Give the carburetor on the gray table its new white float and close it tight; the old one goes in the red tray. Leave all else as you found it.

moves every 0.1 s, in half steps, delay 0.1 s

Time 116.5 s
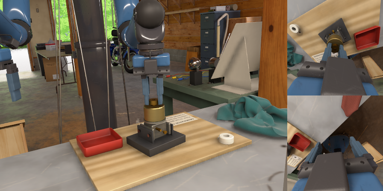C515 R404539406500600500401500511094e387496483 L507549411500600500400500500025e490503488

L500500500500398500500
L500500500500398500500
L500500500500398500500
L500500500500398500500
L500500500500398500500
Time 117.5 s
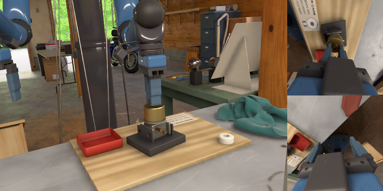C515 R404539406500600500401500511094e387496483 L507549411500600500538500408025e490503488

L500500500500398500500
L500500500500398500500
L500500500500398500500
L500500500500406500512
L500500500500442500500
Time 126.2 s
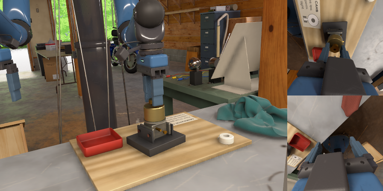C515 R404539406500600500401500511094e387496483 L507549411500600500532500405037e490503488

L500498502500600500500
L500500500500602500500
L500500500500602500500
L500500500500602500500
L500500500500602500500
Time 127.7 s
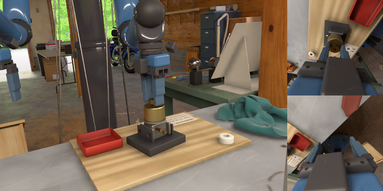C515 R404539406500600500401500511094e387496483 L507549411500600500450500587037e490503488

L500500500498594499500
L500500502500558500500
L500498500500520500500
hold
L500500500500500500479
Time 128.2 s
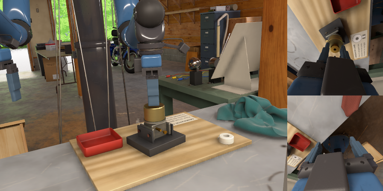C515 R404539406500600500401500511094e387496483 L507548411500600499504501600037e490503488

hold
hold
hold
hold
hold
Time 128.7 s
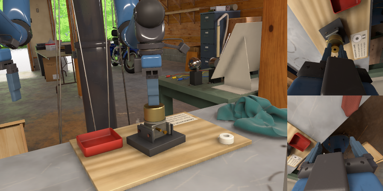C515 R404539406500600500401500511094e387496483 L507549411500600500504500600025e490503488

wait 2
L500498500500456500500
L500498500500412500500
L500498500500400500500
L500498500500400500500
L500498500500398500500
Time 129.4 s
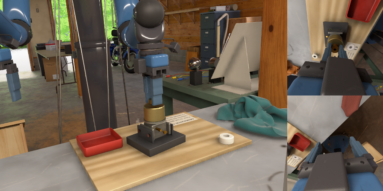C515 R404539406500600500401500511094e387496483 L507549411500600500445500583025e490503488

L500498500500398500500
L500498500500398500500
L500498500500398502500
L500498500500398502500
L500498500500398500500
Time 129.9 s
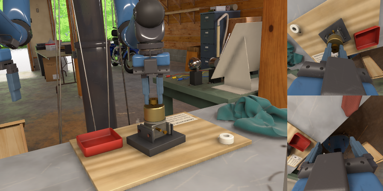C515 R404539406500600500401500511094e387496483 L507549411500600500400500500025e490503488

L500498500500398500500
L500498500500398502500
L500498500500398500500
L500496500500398500500
L500496500498398500500
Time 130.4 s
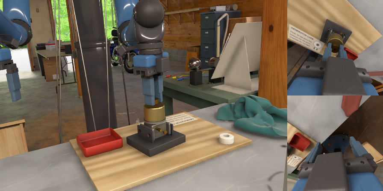C515 R404539406500600500401500511094e387496483 L507549411500600500445500417025e490503488

L500496500498400500500
L500496500500400500500
L500496500500398500500
L500496500498398500500
L500494500500398500500
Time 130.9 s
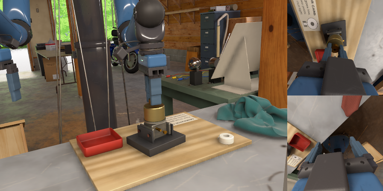C515 R404539406500600500401500511094e387496483 L507548411500600500538500408025e490503488

L498498500500398500500
L498500500500398500500
L500498502500398500500
L500498500500406500500
L500498500500442500500
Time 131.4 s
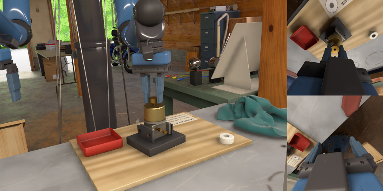C515 R404539406500600500401500511094e387496483 L507548411500600500598500480025e490503488

L500498500500480500500
hold
hold
L500488502
L503478503
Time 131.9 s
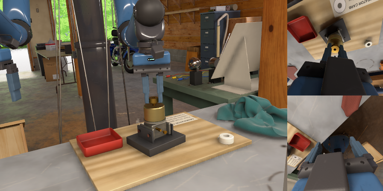C515 R404539406500600500401500511094e387496483 L507547411500600500600500497025e490503488

L513482511500502500500
L528492522500508500500
L548508536500518500500
L564524545500528500500
L569536549500534500500
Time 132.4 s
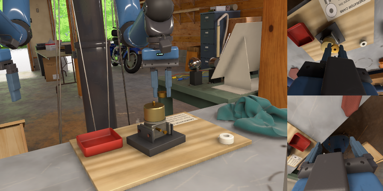C515 R404539406500600500401500511094e387496483 L515546417500600500599500486025e491504491

L567546550500536500500
L564556546500536498500
L560564543500536498500
L552570537500536498500
L542574529500534498500
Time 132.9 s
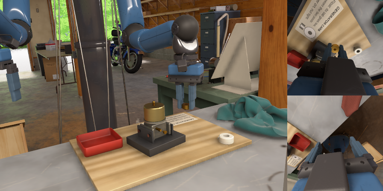C515 R404539406500600500401500511094e387496483 L533561429499600499589500454025e493506499

L527568520501526498500
L513556511500514500500
L505538503500506500500
L500524500
hold
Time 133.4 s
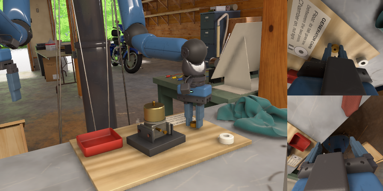C515 R404539406500600500401500511094e387496483 L538577433500600500580500439025e495506499

hold
hold
L500500500500500500515
hold
hold
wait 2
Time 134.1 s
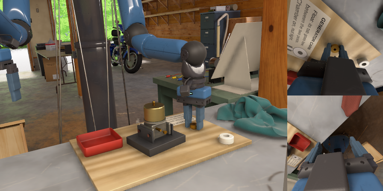C515 R404539406500600500401500511094e387496483 L538578433500600500580500439036e495506499

hold
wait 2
L498478500
L495456497500502500534
L480438486500514500500
L461424474500528500500
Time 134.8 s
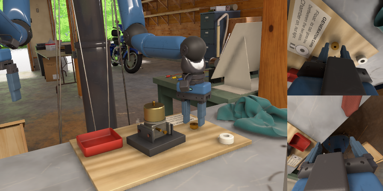C515 R404539406500600500401500511094e387496483 L538573433500600500579500439040e494506499

L446424463500536500500
L438430455500540500500
L433436450500542500500
L428442447500542502500
L428450447500540502500
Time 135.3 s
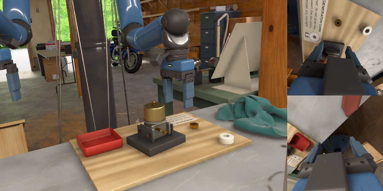C515 R404539406500600500401500511094e387496483 L523553422501600500555499416074e492505496

L433460452500536500500
L448480463500524500500
L466498477500510502500
L485504489
L497502497
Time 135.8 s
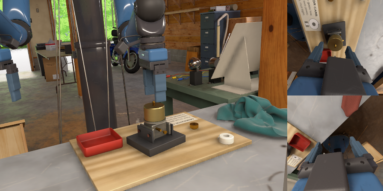C515 R403539406500600500401500511094e387496483 L507545411500600500530500405074e490503488

hold
hold
L500512502500502500500
L500526502
L500534500
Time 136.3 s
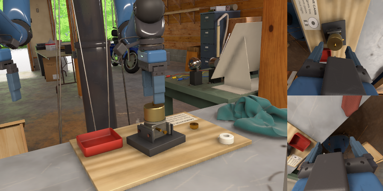C515 R404539406500600500401500511094e387496483 L507547411500600500530500405074e490503488

L500536500
L500530500
L500520502
L499510502
hold
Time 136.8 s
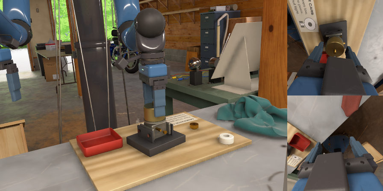C515 R404539406500600500401500511094e387496483 L507555411500600500530500404074e490504489

L500500500
L500498500500500500478
hold
L500500500
L500500500
hold
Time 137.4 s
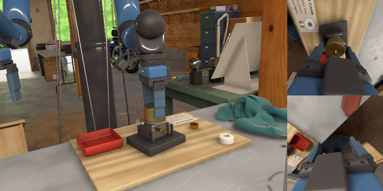C515 R404539406500600500401500511094e387496483 L507556411500600500530500404067e490504489

hold
hold
L500498500500500500495
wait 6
L500486500
L500468500
L500454500
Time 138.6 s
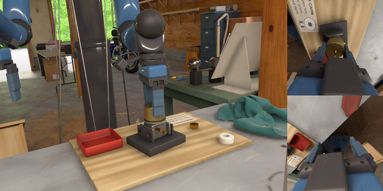C515 R404539406500600500401500511094e387496483 L507554411500600500530500404057e490504489

L500446502
L497444505
L492450510500502500500
L479474525500510500500
L466502541500520500500
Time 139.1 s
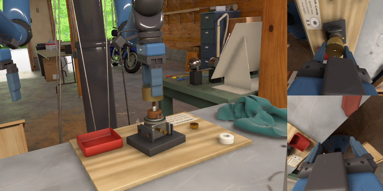C515 R404539406500600500401500511094e387496483 L506540412500600500529500404057e490503488

L458530555500530500500
L451550561500536500500
L453564561500540500500
L458572555500540500500
L464580546500540500500
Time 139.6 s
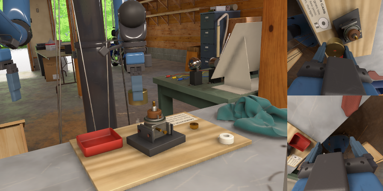C515 R404539407500600500401500511094e387496483 L494550426500600500500500400057e486507505

L469584536500538500500
L481576525500528502500
L489562515500518502500
L495542505
L498524500
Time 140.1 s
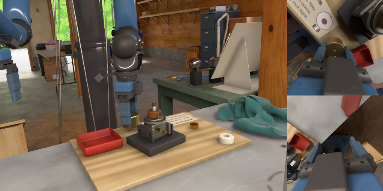C515 R404539406500600500401500511094e387496483 L487571435500600500470500405057e485507515

L500510500
hold
hold
L500500500500500500514
hold
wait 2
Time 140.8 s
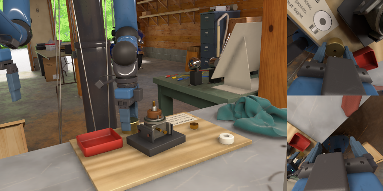C515 R404539406500600500401500511094e387496483 L487575435500600500470500405057e485507515

hold
hold
hold
hold
L500480500
L502462500500502500500
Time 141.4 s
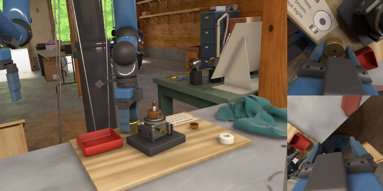C515 R404539406500600500401500511094e387496483 L487574435500600500470500405071e485507515

L505456495500504500500
L513456485500508500483
L525450467500524500500
L538444452500540500500
L546440442500548500500
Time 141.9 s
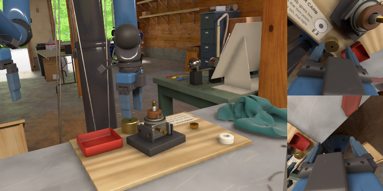C515 R404539407500600500401500511094e387496483 L491561430499600500456499410071e485507511

L549442439500550498500
L549448439500548498500
L546456444502542500500
L537468456500528500500
L524482470500516498500
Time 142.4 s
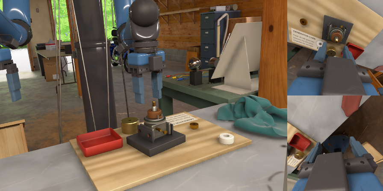C515 R404539406500600500401500511094e387496483 L504547414499600500423500437054e489505492

L513494485
hold
hold
hold
L498514500
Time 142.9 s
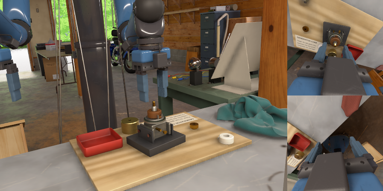C515 R404539406500600500401500511094e387496483 L507545411500600500420500440054e490503487

L498530500
L500540500
L500542500
L500534502
L500524502
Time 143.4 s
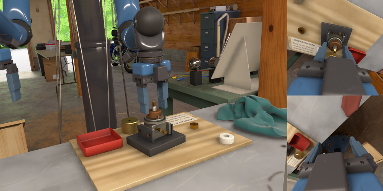C515 R404539406500600500401500511094e387496483 L506555411500600500420500440054e490504489

L500512502
hold
hold
L500500500500500500479
hold
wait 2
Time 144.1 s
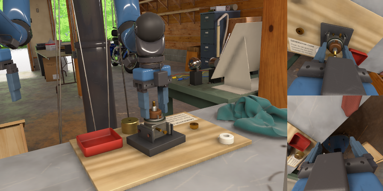C515 R404539406500600500401500511094e387496483 L507557411500600500420500440054e490504489

hold
hold
hold
L500498500500500500494
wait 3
L498484500
L498468500
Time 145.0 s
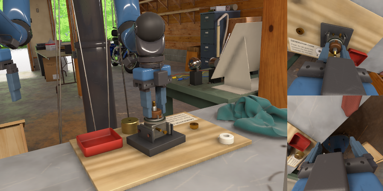C515 R404539406500600500401500511094e387496483 L507557411500600500420500440038e490504489

L500454500
L500446500
L494452501
L482464500
L459486499500496500500
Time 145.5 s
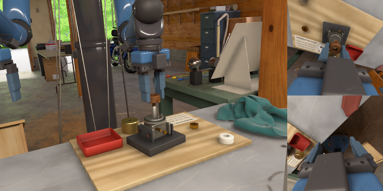C515 R404539406500600500401500511094e387496483 L506545411500600500420500440038e490503488

L434510499500490500500
L418530501500488502500
L412542500500488502500
L410550501498486500500
L414554500498486500500
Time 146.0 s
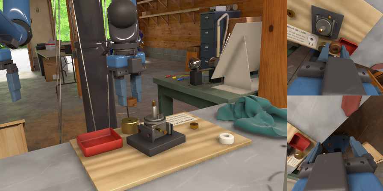C515 R404539406500600500401500511094e387496483 L488549411500600500425500434038e485504489

L420558500500486502500
L430558498500488502500
L451550499498492500500
L471538501
L488520501
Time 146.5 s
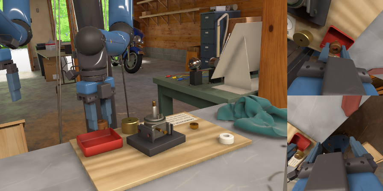C515 R404539406500600500401500511094e387496483 L467564411501600500433501425038e481504490

hold
hold
hold
hold
L498512500
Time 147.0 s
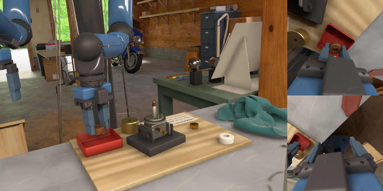C515 R404539406500600500401500511094e387496483 L466567411500600500434500425038e480504490

L499526502
L500532502500500502500
L500532502
L500526500
L500518500
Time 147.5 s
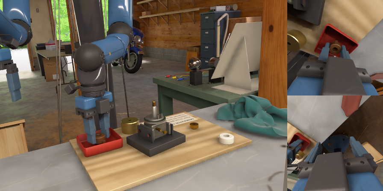C515 R404539406500600500401500511094e387496483 L466574412499600500434500425038e480504489

hold
hold
hold
L500500502500500500513
hold
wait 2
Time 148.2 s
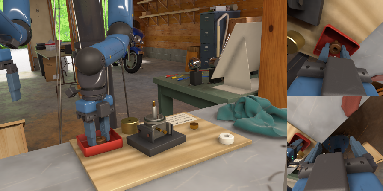C515 R404539406500600500401500511094e387496483 L466576412499600500434500425038e480504489

hold
hold
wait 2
L500480500
L500458500
L506436501500498500500
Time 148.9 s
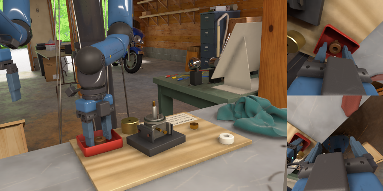C515 R404539406500600500401500511094e387496483 L466574411499600500434500425051e480504489

L514420499500498500503
L533416498502496500500
L551420498502494500500
L569434496500494500500
L583450497500494500500
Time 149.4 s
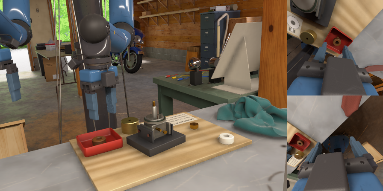C515 R404539406500600500401500511094e387496483 L473554411499600500436499423054e482504490

L592466497502494500500
L598478495501494498500
L600490495500494498500
L598500495500494500500
L598506495502494500500
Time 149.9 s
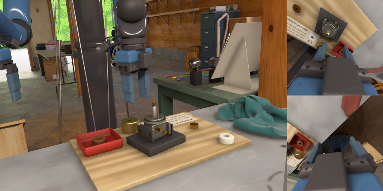C515 R404539406500600500401500511094e387496483 L498545410499600500441499420054e488503487

L600512495501494498500
L598518495500494498500
L596522496500494498500
L594528496500494498500
L592534497500494498500
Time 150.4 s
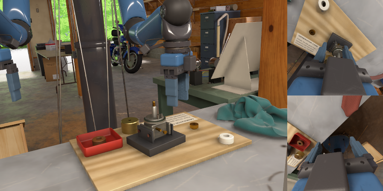C515 R404539406500600500401500511094e387496483 L525549408499600500445500416054e497500482

L589542495500494498500
L585548494
L573554495498496500500
L561558496498496500500
L539550499500496498500
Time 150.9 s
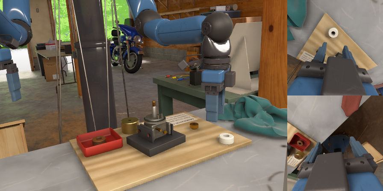C515 R404539406500600500401500511094e387496483 L549562407499600500449500414054e509495475

L518538500
L504520499
hold
L498500500
hold
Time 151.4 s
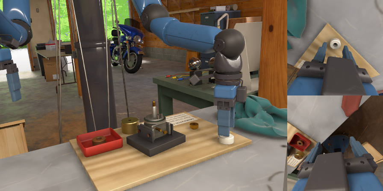C515 R404539406500600500401500511094e387496483 L555570406500600500451500413054e513491471

L500502500
L500516500
L500528500
L500530500
L500524500
